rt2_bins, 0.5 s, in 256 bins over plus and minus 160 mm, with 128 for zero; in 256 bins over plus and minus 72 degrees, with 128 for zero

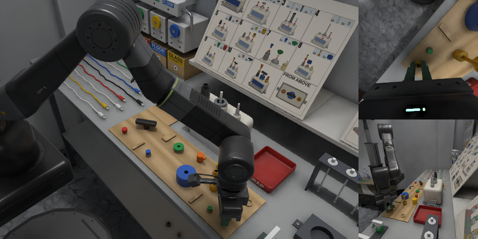R 355 -555 806, 0 0 -100, 73 68 0, 16. Base. Camera -50 -762 1510, 56 52 -65, 69 -73 1

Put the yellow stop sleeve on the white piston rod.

0 144 142 181 128 128 152 231 128 128 128
